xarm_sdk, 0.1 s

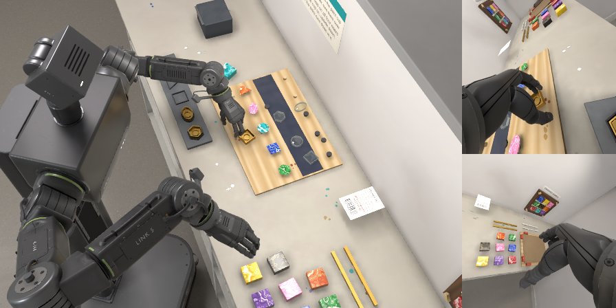R 474 -164 449, 0 0 -100, 100 0 0, 81, tips 13 -10 103, 18 89 104, 3 90 105, -11 90 102, -24 88 86. L 332 368 61, 0 -1 -100, -84 55 0, 49, tips 13 -9 104, 19 -70 106, 6 -71 105, -8 -34 55, -18 -32 50. Base. Camera 598 -602 1531, -14 51 -85, 97 24 -2
right.set_servo_cartesian([474.3, -164.5, 449.1, -179.9, 0.1, 89.9])
right.set_gripper_position(850)
right.move_thumb(12.6, -10.4, 103.3)
right.move_index(17.7, 89.0, 104.3)
right.move_middle(3.3, 89.6, 105.3)
right.move_ring(-10.5, 89.9, 102.2)
right.move_little(-23.7, 87.8, 85.8)
left.set_servo_cartesian([331.7, 368.2, 60.7, -179.8, -0.7, -123.3])
left.set_gripper_position(518)
left.move_thumb(12.6, -8.7, 104.4)
left.move_index(19.5, -70.4, 105.7)
left.move_middle(5.8, -70.6, 105.3)
left.move_ring(-8.4, -33.6, 55.3)
left.move_little(-17.6, -32.4, 49.7)
base.move(0.0, 0.0, 0.0)

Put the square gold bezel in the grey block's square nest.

right.set_servo_cartesian([473.8, -164.9, 449.2, -179.8, 0.0, 89.9])
left.set_servo_cartesian([380.1, 376.2, 51.9, -180.2, -0.1, -126.8])
left.set_gripper_position(522)
left.move_thumb(12.6, -8.5, 104.4)
left.move_index(19.4, -70.5, 105.7)
left.move_middle(5.8, -70.7, 105.3)
left.move_ring(-8.4, -33.6, 54.8)
left.move_little(-17.4, -32.4, 49.7)
base.move(-0.1, 0.0, 0.0)
